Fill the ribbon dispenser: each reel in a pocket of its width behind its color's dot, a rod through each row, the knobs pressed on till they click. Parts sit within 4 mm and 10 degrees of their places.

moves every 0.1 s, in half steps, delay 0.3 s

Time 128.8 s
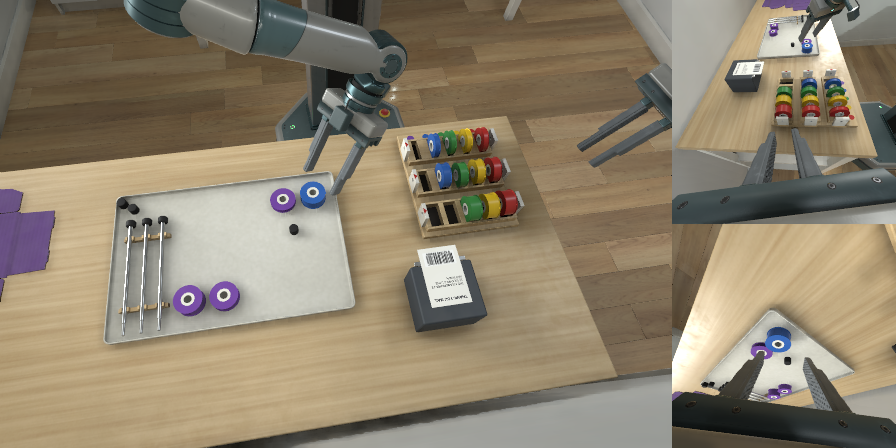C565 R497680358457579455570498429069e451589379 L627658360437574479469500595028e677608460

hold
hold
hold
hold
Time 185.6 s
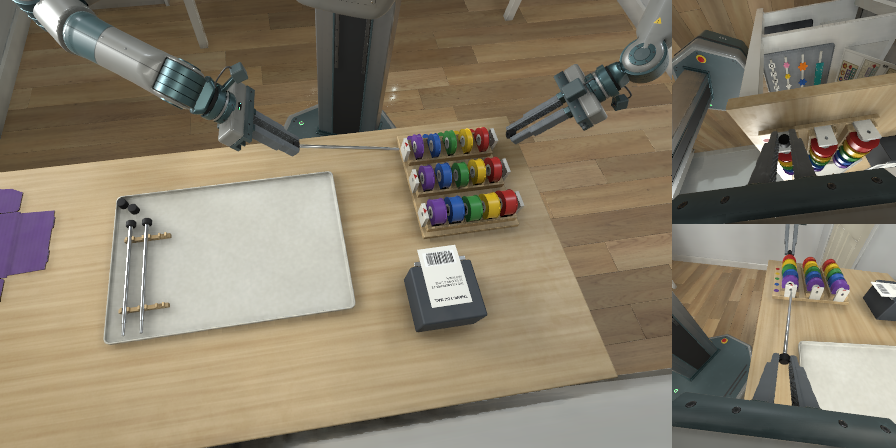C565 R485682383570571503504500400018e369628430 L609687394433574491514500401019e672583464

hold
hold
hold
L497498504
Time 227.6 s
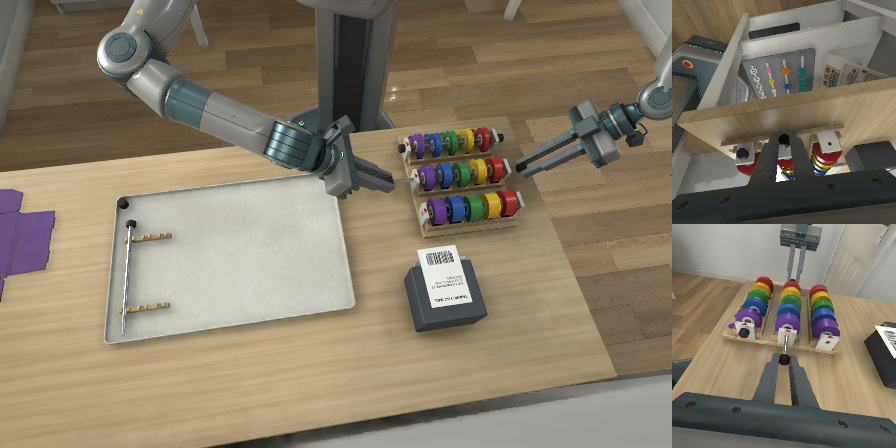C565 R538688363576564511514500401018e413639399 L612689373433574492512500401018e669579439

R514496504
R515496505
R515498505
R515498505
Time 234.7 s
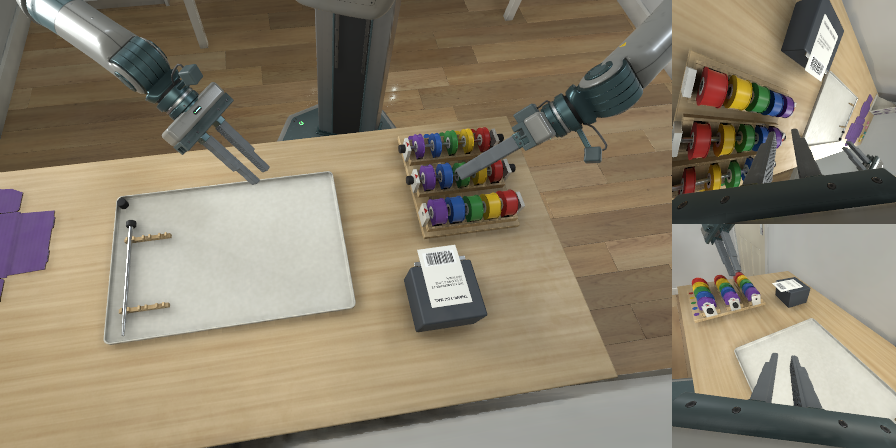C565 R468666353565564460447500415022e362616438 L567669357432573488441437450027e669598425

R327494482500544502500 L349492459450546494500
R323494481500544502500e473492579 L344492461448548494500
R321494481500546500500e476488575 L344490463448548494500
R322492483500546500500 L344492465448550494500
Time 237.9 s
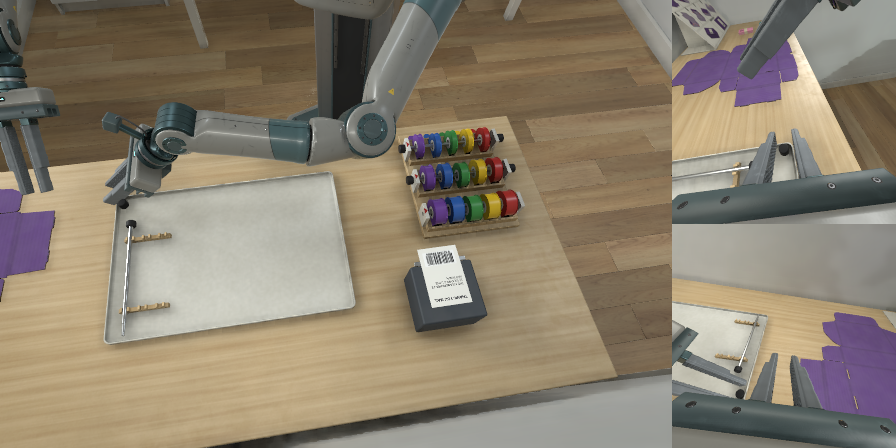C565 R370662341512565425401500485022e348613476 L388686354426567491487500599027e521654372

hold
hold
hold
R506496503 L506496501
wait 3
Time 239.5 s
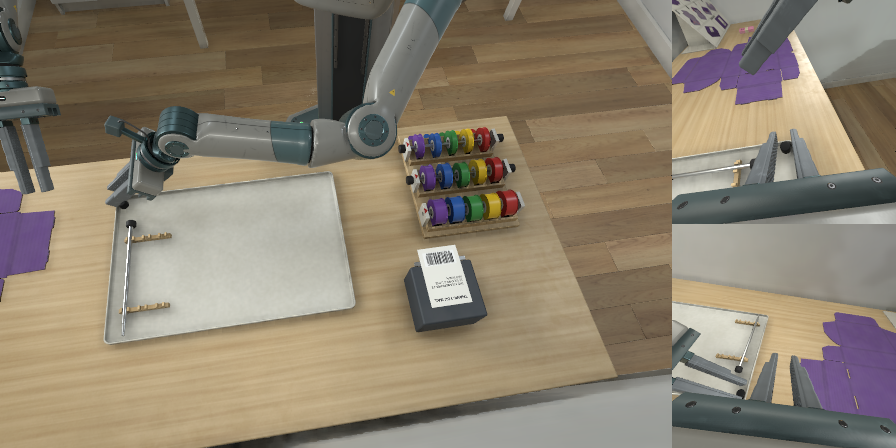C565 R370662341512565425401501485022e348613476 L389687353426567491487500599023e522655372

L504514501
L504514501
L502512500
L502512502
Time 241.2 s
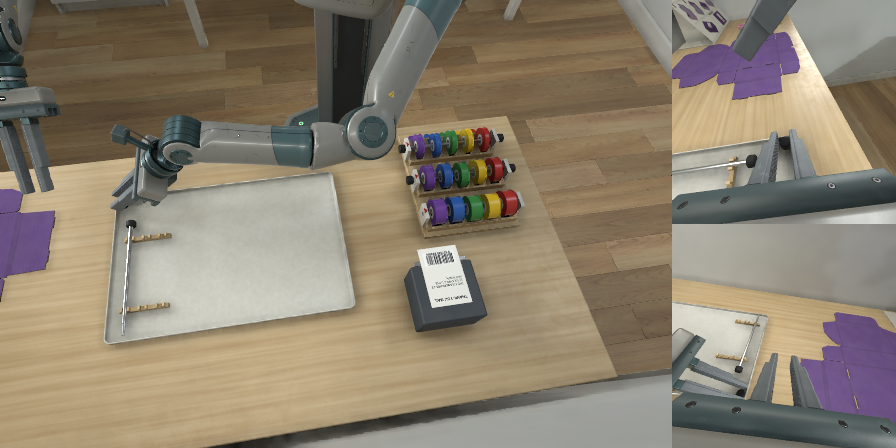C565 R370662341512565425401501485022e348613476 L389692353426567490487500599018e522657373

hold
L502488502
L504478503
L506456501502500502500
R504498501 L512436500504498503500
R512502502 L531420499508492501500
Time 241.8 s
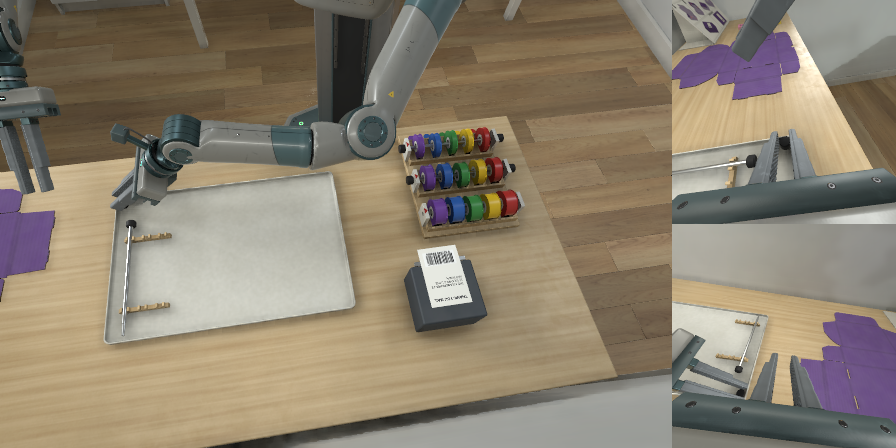C565 R370662341512565425401501485022e348613476 L389691353427567490487501599019e522657373

R524510500 L555414501514486502500
R548524502 L587414500524478502500
R571540499 L615420500532470503500
R593554499 L636432500538464504500
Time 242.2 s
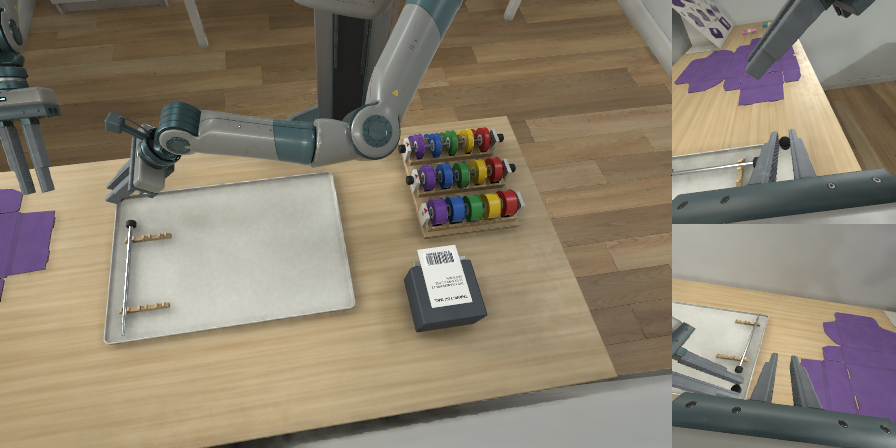C565 R371662341512565425401501485022e348613476 L392680353426567490484497599019e525653370

R608564497 L648446500542460505500
R608570499 L656464499544458505500
R597572500e513542458 L662480500546456505500
R577570500 L664490498546454505500
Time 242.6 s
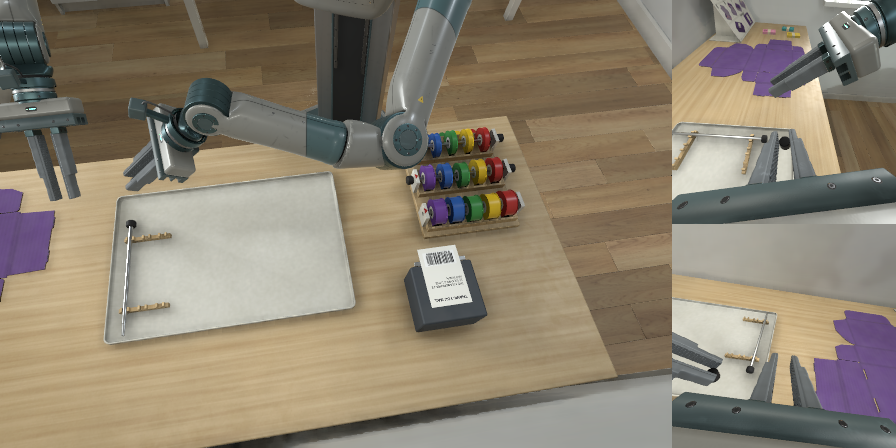C565 R384670341512565425401500485022e349617472 L411669353426567489467479592019e540655365

R555564501 L666496499546454503500
R532552501 L666496499546454503500
R516536503 L666498499548456504500
R498492500 L505500497500498500500
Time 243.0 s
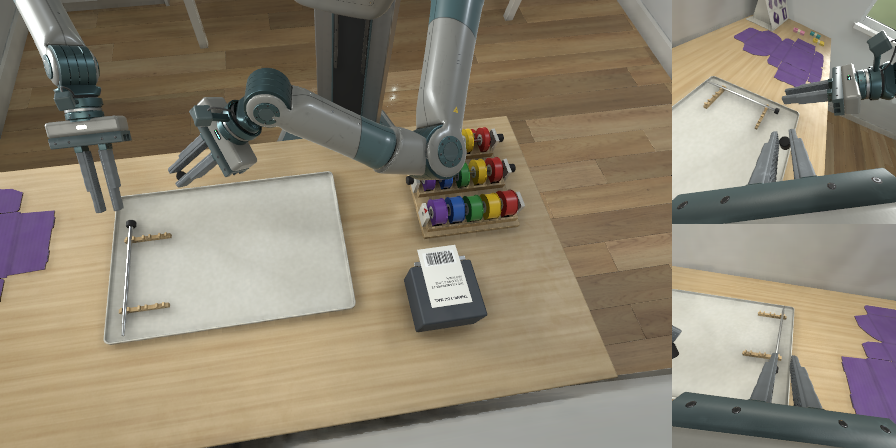C565 R397682341512565425401500485022e350623466 L436666352427567487447457573019e560662365

R496478499 L507490495500498502500
hold
hold
hold
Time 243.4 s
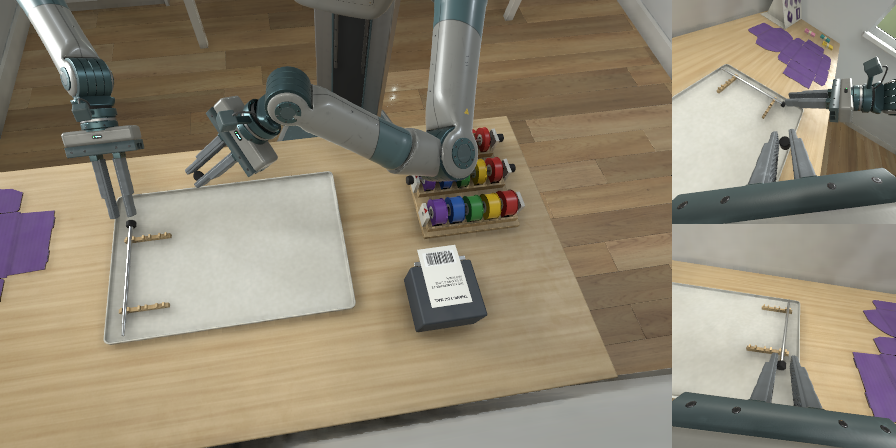C565 R397684340512564424401500485022e351625466 L439665352427567486445455571019e562662365

hold
Le507488493
Le520462479
Le532434467
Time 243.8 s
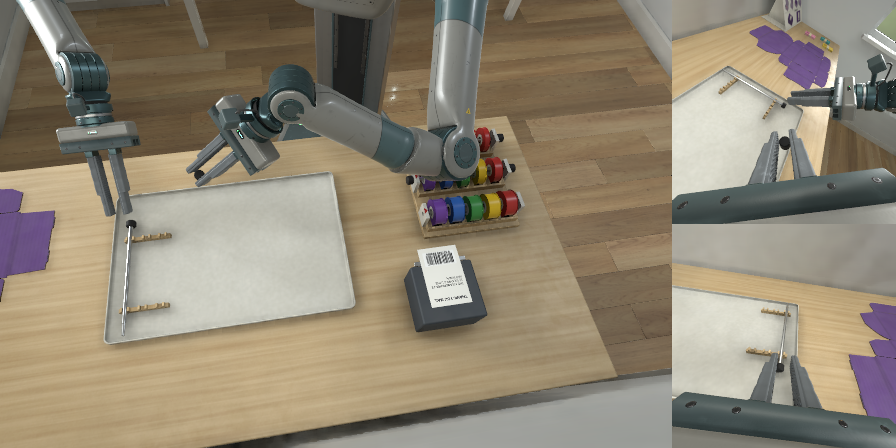C565 R397683341512565425401501485022e351624466 L439665352427567486445455571019e562662365

L502498502e539416460
Le537404459
Le534402463
Le530398466
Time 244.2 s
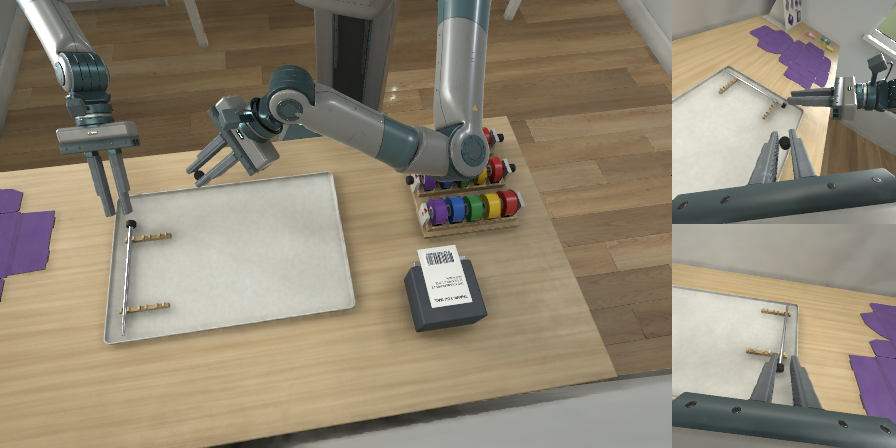C565 R398683341512565425401501485022e351624466 L439665352427567486445455571019e566654361

Le523398471
Le520396475
Le516394478
Le507396483
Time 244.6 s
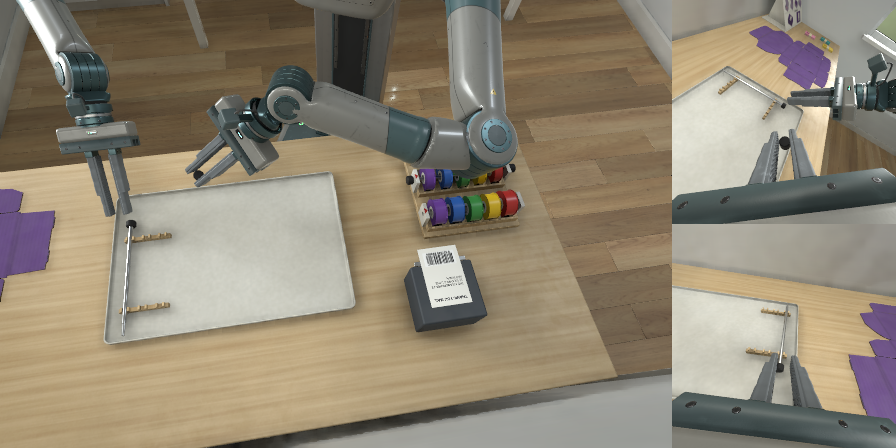C565 R397683341512565425401501485022e351624466 L439665352427567486445455571019e570643356

Le504396486
Le495396491
Le495402493
hold
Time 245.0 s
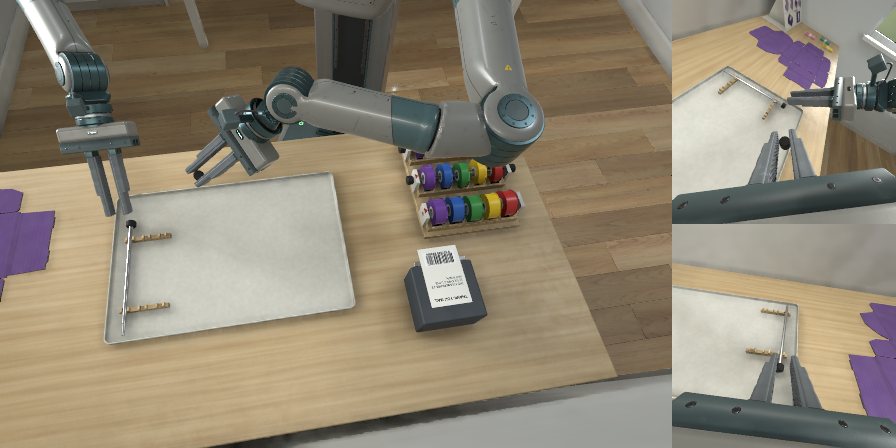C565 R397683341512565425401501485022e351624466 L439665352427567486445455571019e573622352

hold
L504498501
hold
hold
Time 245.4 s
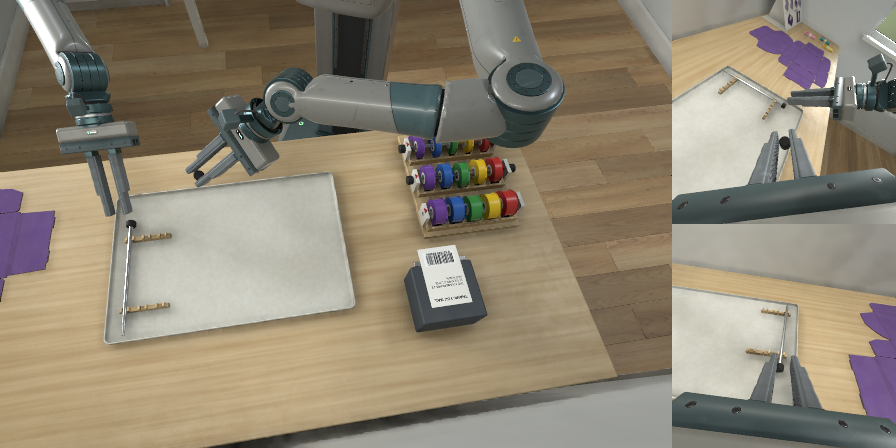C565 R397683341512565425401501485022e351624466 L439665352427567486445455571019e573610351

R504502501 L516498499504496501500e512500500
R504506501 L533498495508490501500e530502501
R506512499 L567498487518482503500e562504504
R506514499500500502500 L597498479528472504500e594508509
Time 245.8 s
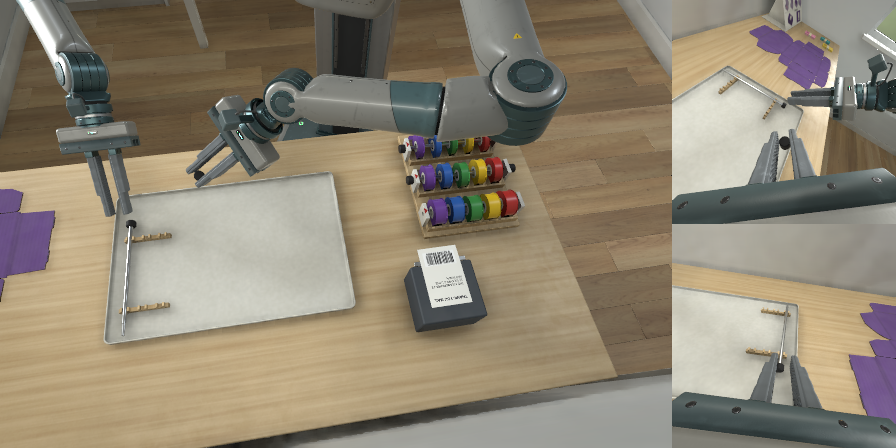C565 R397683341512565425401501485022e351624466 L440665352427567486445454570019e573610351

R506514499 L626496472538464506500e625510518
R506512499 L645496469544458505500e640512527
L653496468546456505500e646512538
L657498467548456506500e649506546
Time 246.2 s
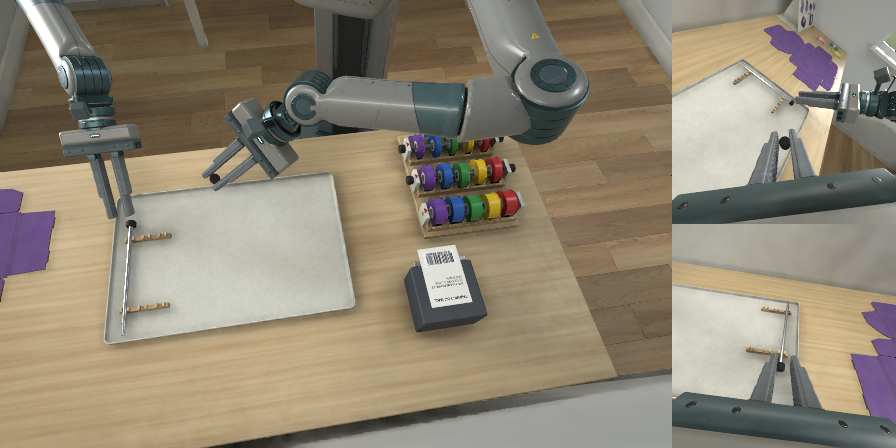C565 R398685340512565425401500485022e351626465 L452665349427567485438445556019e586611353

L657498467548454506500e641502553
L659500469548454506500e640502563
R502500502 L658498475548454506500e635502568
L657496479548454506500e626498575
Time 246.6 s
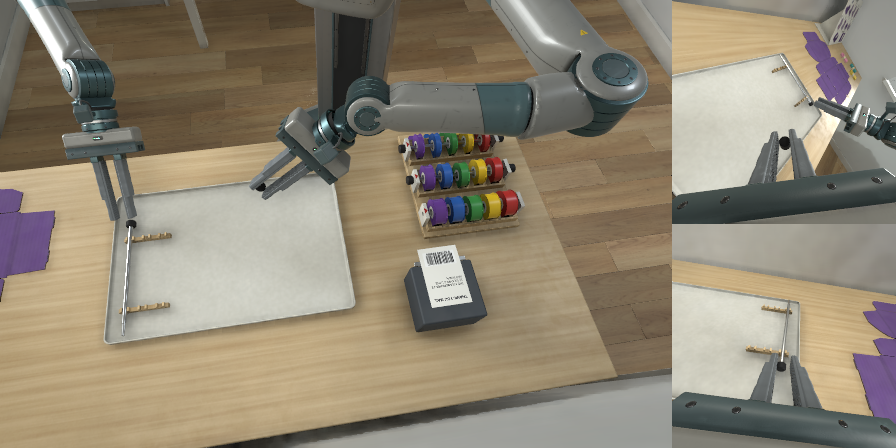C565 R398686340511564424401500485022e351626465 L476665343429568485430433524019e609612359

L656500487548454506500e621500580
L654498490548454506500e617500588
L655500495548454506500e607498590
L655500497548454506500
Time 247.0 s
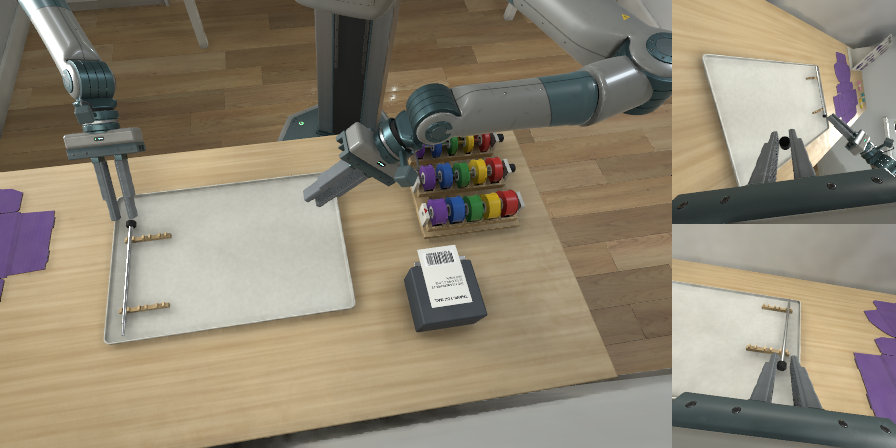C565 R399687340511565425401500485022e351627465 L498665340430570484431428492019e626612368

L655500497548454506500
L652500498548454506500
L654500503546456505500
L655500507546456505500
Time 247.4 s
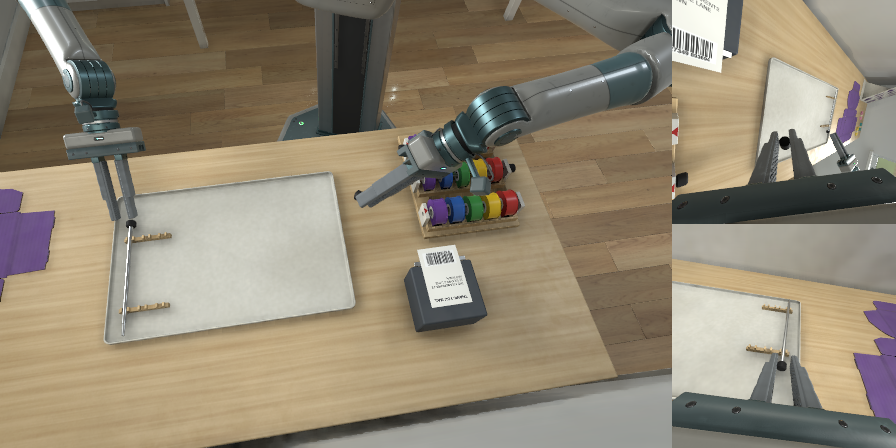C565 R399687340511565424401500485022e351627465 L526665338431571485442434453019e648612387

L658498513544458505500
L659498520542458505500
L660498524542460505500
L660500528540460504500
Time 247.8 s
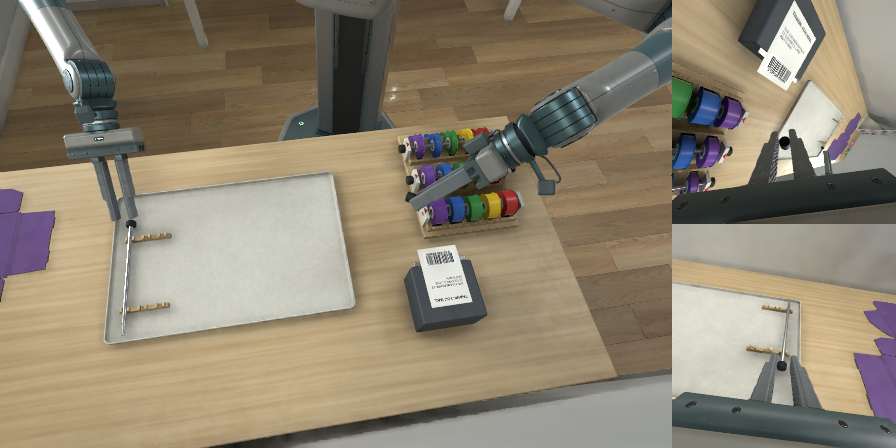C565 R399687340511565424401500485022e351627465 L550665339432572487459448425019e660612404

R500498502 L660500528540462504500
L657502529540462504500
L655510531540464504500
Re500500498 L648522534538464504500e520500574
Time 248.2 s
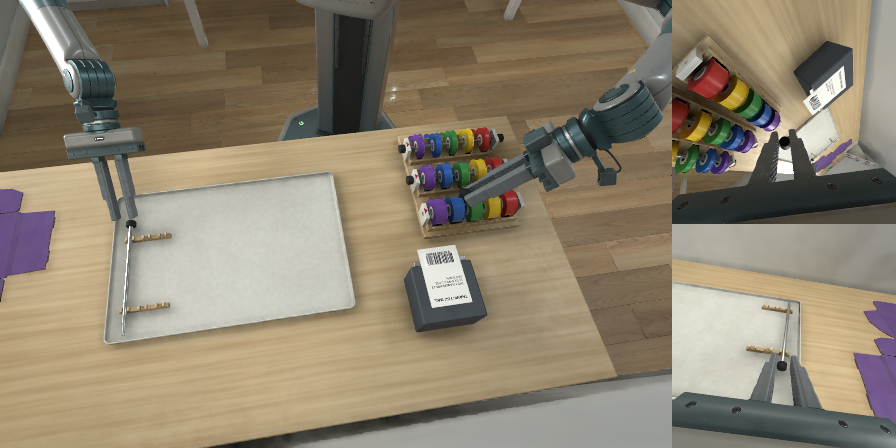C565 R399687340511565424401500485022e351627465 L576665343433573488479465409019e669611421

L640540537534466503500e518502566
L630554537532470503500e514502553
L610568536528474502500e510500538
L587578528522480502500e507500521
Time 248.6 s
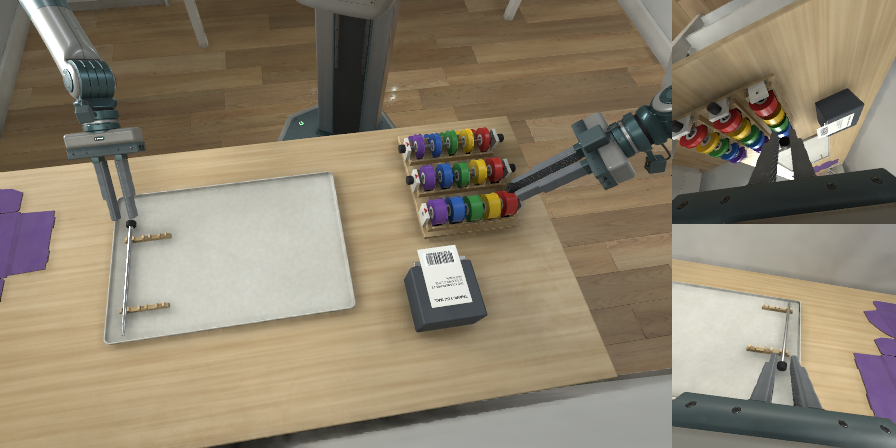C565 R399687340511565424401500485022e351627465 L600668347433574490499485401019e673610435

L558582519514486500500e501502504
L532580513e500502490
L515564508e498502486
L505546505e498502486
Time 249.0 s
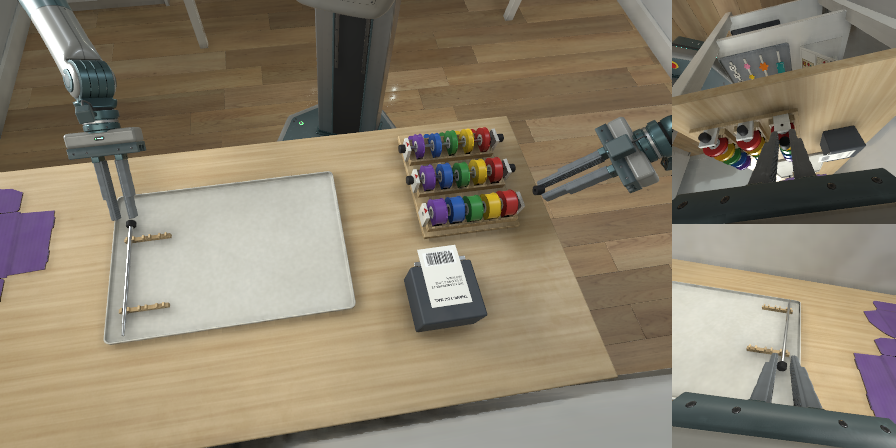C565 R399687340511565424401500485022e351626465 L615680352433573491511499401019e674610440

L502526502500498498500e498502489
L500512502e499502494
Le499502496
hold
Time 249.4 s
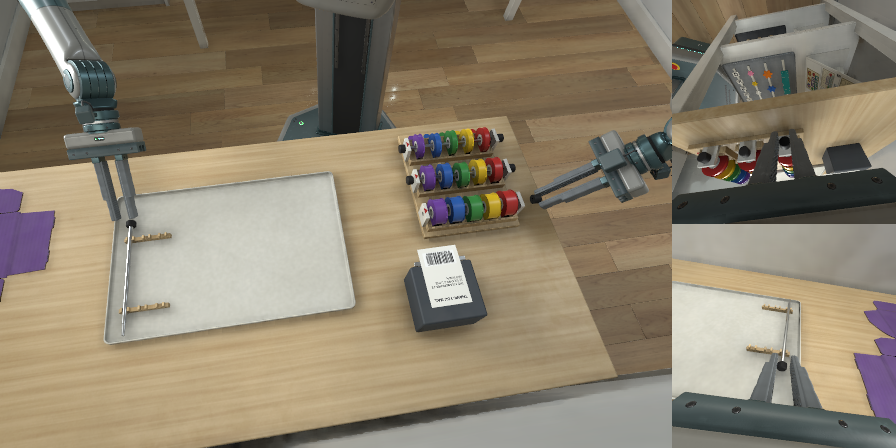C565 R399687340511565425401500485022e351626465 L617689353433574491513500401019e673610438

hold
hold
hold
R498498502 L498496502
R496498501 L496496501
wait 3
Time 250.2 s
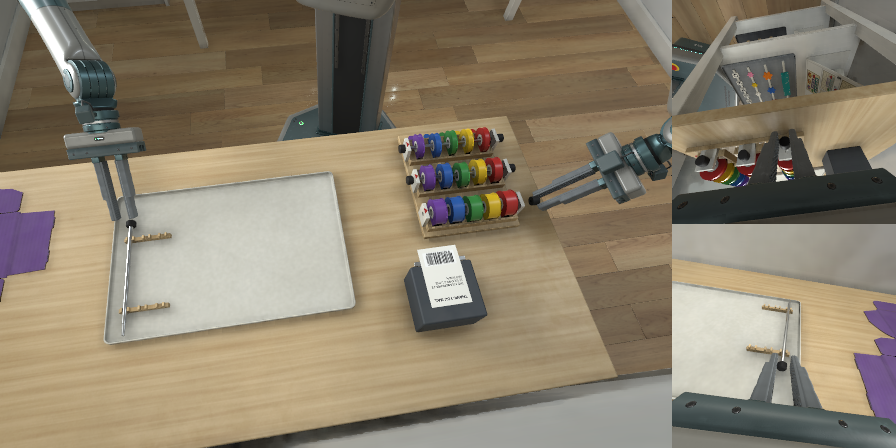C565 R399687340511565425401500485022e351627465 L617690353433574491513500401019e673611438

hold
R502500502
R504504503498502500500
R508506503
R506510503
R504512503
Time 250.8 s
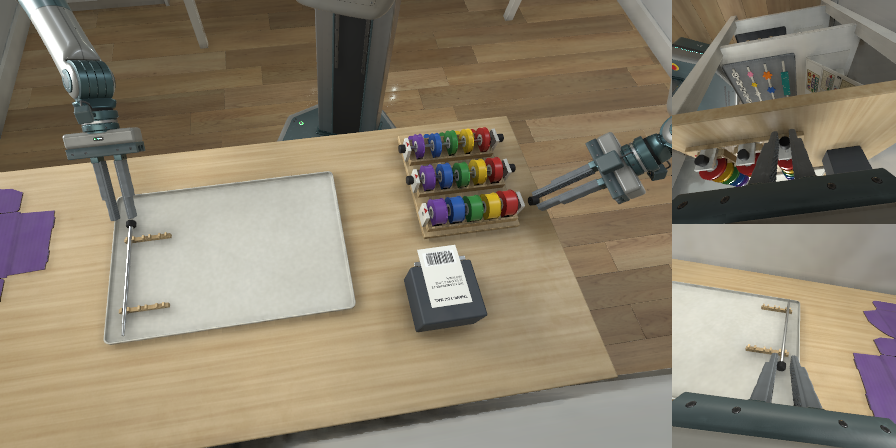C565 R398687340511564424401500485022e351627465 L617689353433574491513500401019e673611438

R500514502
R500514502
R500514502
R500514502
